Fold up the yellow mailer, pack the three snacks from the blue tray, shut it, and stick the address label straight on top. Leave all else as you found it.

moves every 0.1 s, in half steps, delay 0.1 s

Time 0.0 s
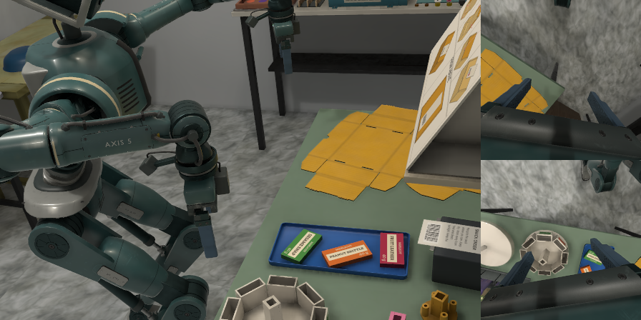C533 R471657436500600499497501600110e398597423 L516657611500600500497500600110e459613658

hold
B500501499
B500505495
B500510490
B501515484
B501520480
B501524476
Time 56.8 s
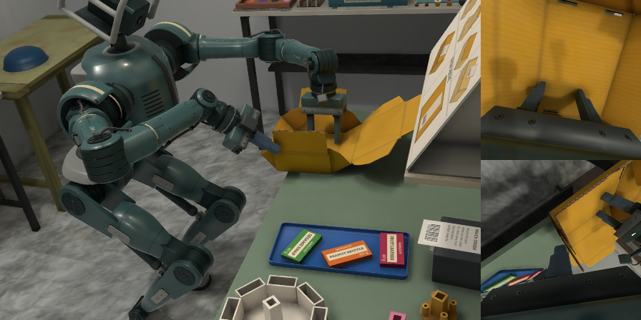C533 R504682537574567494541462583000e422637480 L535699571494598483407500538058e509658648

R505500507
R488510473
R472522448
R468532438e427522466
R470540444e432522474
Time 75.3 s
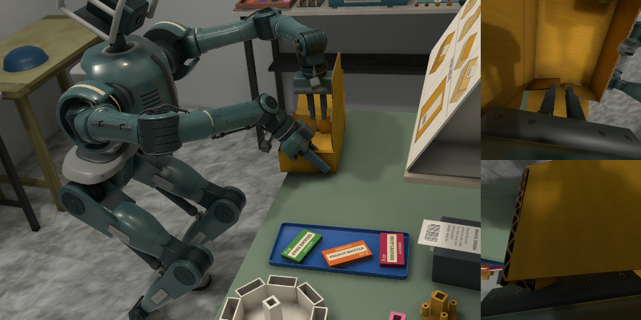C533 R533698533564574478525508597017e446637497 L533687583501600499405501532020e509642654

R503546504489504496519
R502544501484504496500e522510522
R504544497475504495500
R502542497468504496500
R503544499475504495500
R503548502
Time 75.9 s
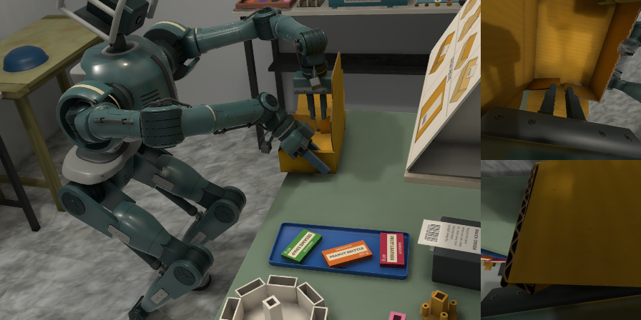C533 R533697532563571469523520595036e448634500 L533687583501600499405501531020e509642654

hold
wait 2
R503550506
R505550507
hold
hold
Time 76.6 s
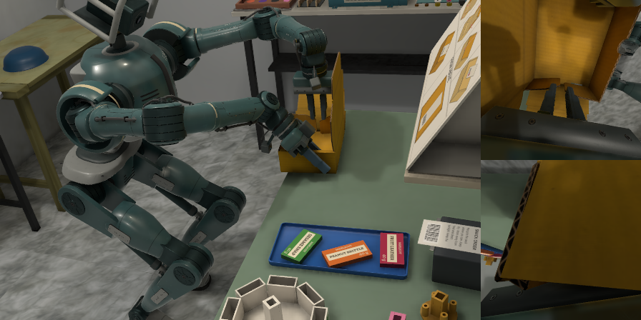C533 R533697532562571468523523595036e449634501 L533687583501600499405501531020e509642654

R503550504
hold
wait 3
R503548499496506491464
R500548496499506490500
hold
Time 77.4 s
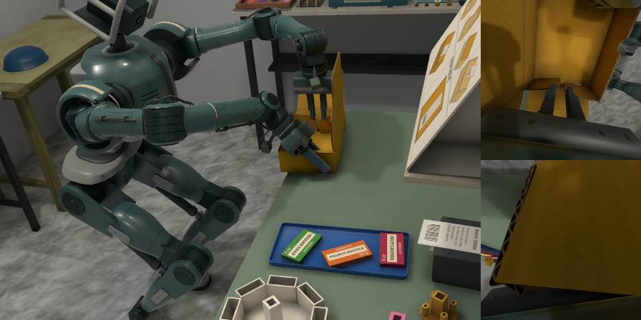C533 R533697532563571468523522595027e449634501 L533687583501600499405501531020e509642654

hold
hold
hold
hold
hold
hold
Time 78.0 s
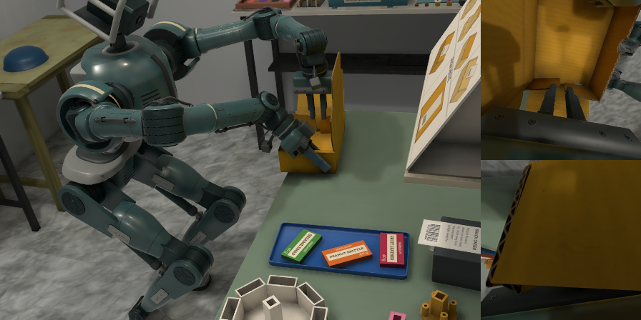C533 R533697532563571470525518595016e448635500 L533687583501600499405501531020e509642654

hold
hold
R500550496486502497518 L503506499
R501550498483502497500 L503502499
hold
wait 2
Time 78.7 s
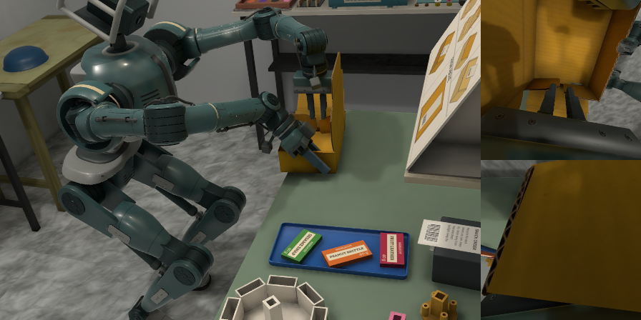C533 R533698532562571467525522594034e449635501 L533687583500600500405500532020e509642654

hold
hold
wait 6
L505506498
L506508497
hold
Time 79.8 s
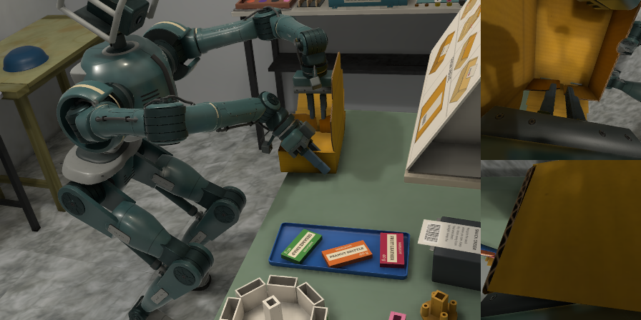C533 R533698532562571467524523594034e449634502 L533687583500600500405500532020e509642654

hold
hold
R503536504503502490497 L502472508501506498525
R503526504513502489496 L499442518503512495500
R503516504516504488500 L497448521505520491500
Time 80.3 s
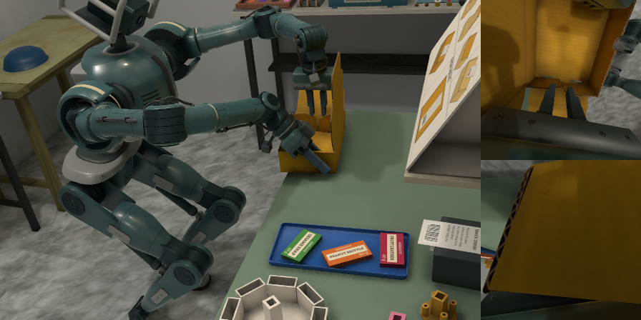C533 R533698533562572470524518595030e448635501 L533683584501600500406501535026e509640654

R502506501516504488497 L502476522507528488500
R502498501518502489500 L504490521508532486500
R502490501518502489497 L503492523508532486500
R503490499 L503492523508530486500
R502494501503500495497 L503494523510530487500
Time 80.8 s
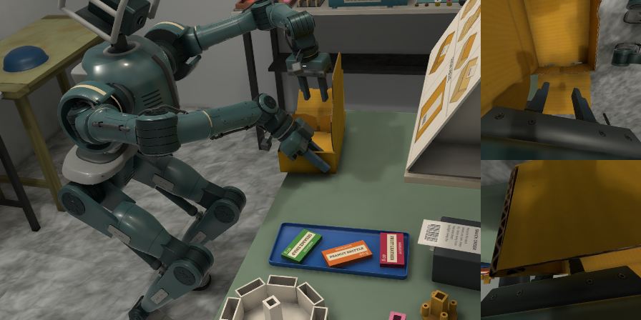C533 R533696533566573481527501596024e444637496 L534676591515599504420509559044e508635659

L503494523509532489500
R501502498501500498497 L503494523507532488500
R500502500500500500500 L503494523508530486500
R500500500500500500497 L502494522508530486500
R500500500 L503494523508532486500
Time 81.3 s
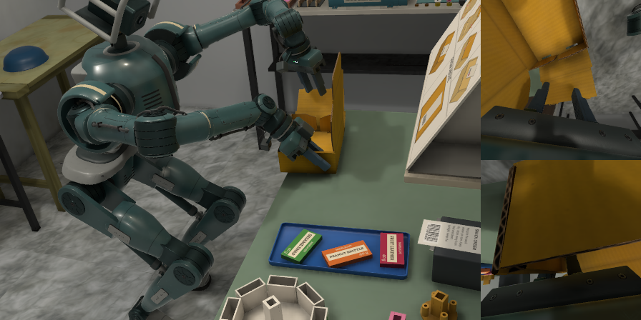C533 R533696533567572482527500596015e444637495 L534674597529596506442513581044e507633666

R500502500500500500497 L505496524508532486500
R500502500 L505498524507530488500
R500502500500500500497 L507498525507530488500
L510498526508530486500
L512500527508530486500
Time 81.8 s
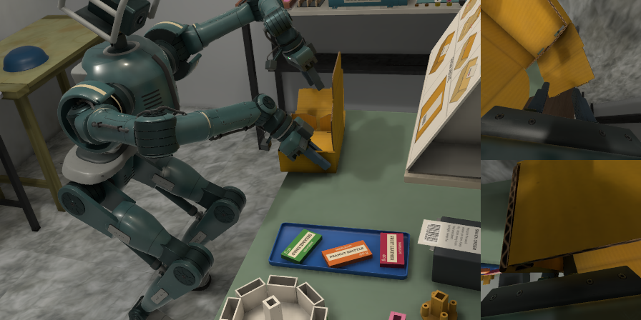C533 R533696533567572482527500596009e444637495 L536673603542591501471512595044e505633676

L516504529507532488500
L518506529507532488500
L521508532508530486500
L523508533508530486500
L524510532508530486500
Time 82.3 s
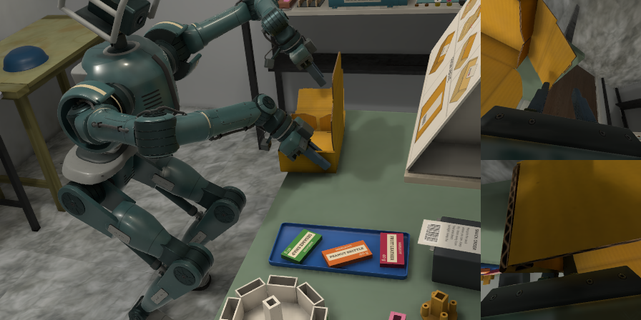C533 R533696533567572482527500596009e444637495 L541674612553584493502507600044e501636688

L522516531507530488500
L519540524506526490500e479518541
L515558515505520491500
L506540506503512495500
L502514501
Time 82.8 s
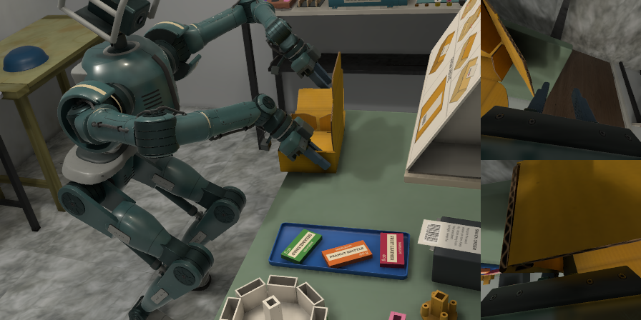C533 R533696533567572482527500596009e444637495 L546683618559579484526500597044e496641700

hold
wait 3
L497500501
L497496501
hold
hold
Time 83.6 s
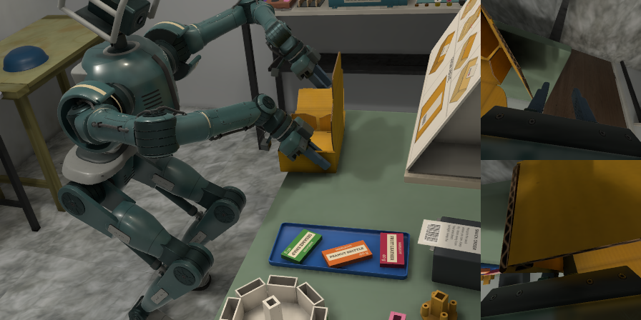C533 R533696533567572482527500596009e444637495 L546683618559579484527500596044e496642700

R501500498500502500495 L500498496
R499500497500504500495 L497484469
R496500495500506500495 L498466439500504500500
R492500493500510500500 L499460424500508500500
R493500496500510500500 L501464420500510500500
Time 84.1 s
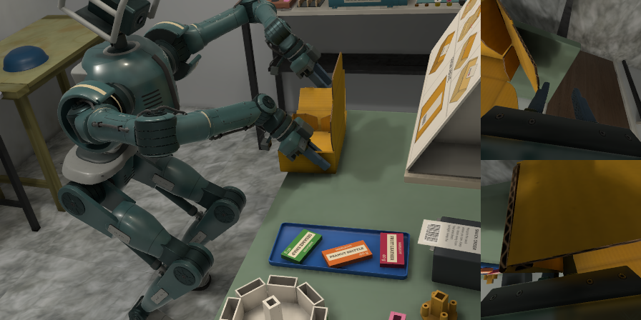C533 R533696533567572480529500596008e444637495 L545680613559579483527500596044e499640695

R496500495500510500500 L498472418500510500500
R496502495500508500500 L492480420500510500500
L488492431499506497500
L486504444
L487518454498500495500
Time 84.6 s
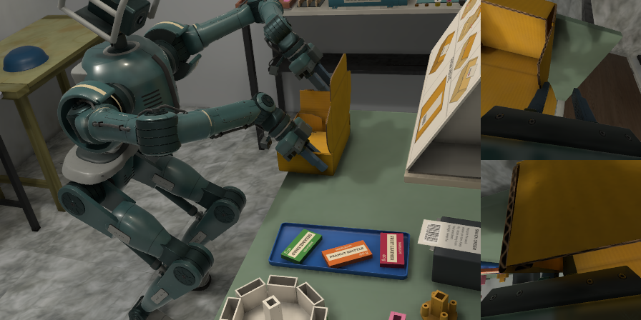C533 R531696531565572474538500593008e444637496 L544672590558579478536500593044e505635677

L490528460497500494500
L494538467497500494500e506506473
L500544475498500495500e506512478
L505548482498500492500
L512550486498500492500
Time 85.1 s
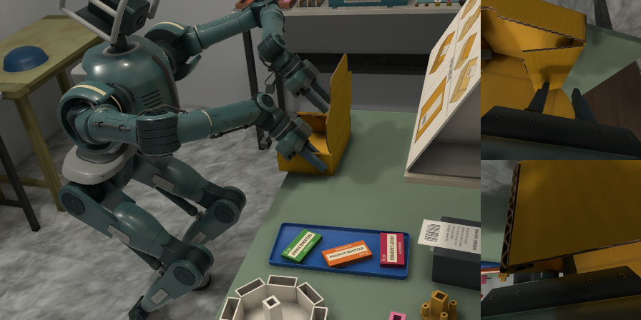C533 R531696531564572473538500592008e445637496 L541679580562575476536500593044e507637668

L519546490497500494500
L525544493
L528542495
R500502500500500500500 L529536498
L521522500
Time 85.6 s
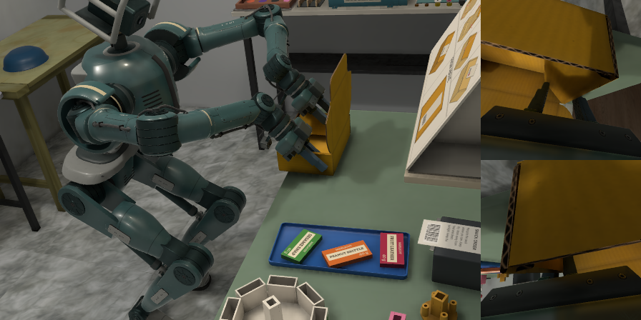C533 R531696532565572474538500593008e445637496 L546691577565572474536501593045e508644666

hold
hold
hold
L505506512502500501460
L508508518502500501460
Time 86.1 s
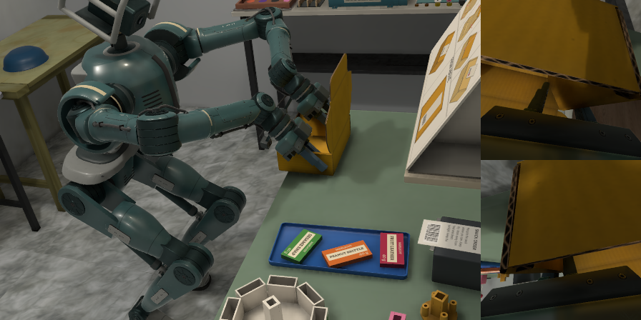C533 R531696532565572473538500592008e445637496 L548693577565572474536501593045e509645665

L506504515501500498460
L503500506501500498466
hold
hold
hold
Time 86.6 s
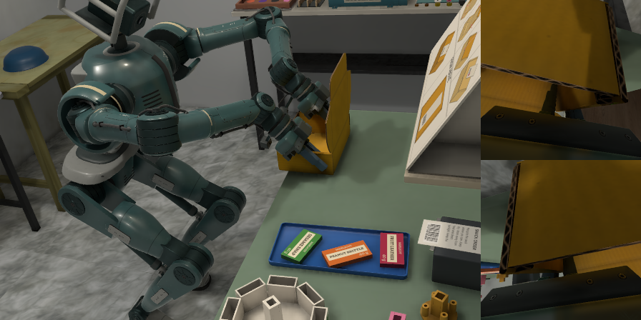C533 R531696532565572474538500593008e445637496 L549694579565572474536501593011e508645668

hold
hold
L501510503503500499497
L500518504505500498500
L501530507511498497500
L502540508514498496508
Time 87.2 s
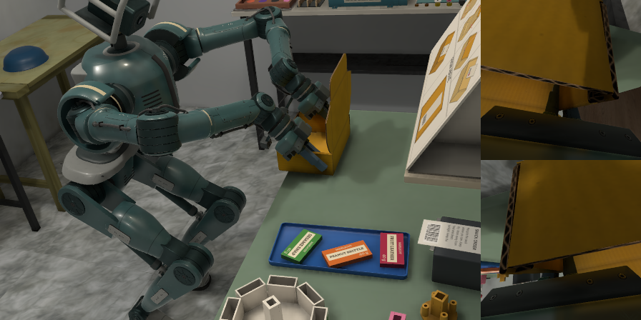C533 R531696532565572474538500593008e445637496 L549694579565572475537499593009e508645667

L501548510519498495500
L504544509522498494508
L504546509516496495508
L502544508511494497508
hold
